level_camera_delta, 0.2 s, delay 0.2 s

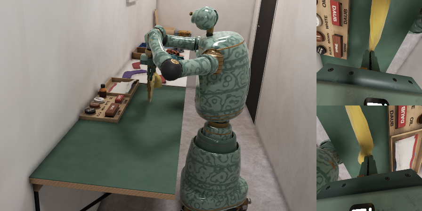R -1 480 1777, -6 100 0, -99 -6 11, 2. L -17 480 1614, -4 100 1, 99 4 -11, 3. Base. Camera 674, 2 36 93, 100 -6 0

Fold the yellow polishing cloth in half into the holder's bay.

R456496572502500517499 L456497572502500517503 B500500500
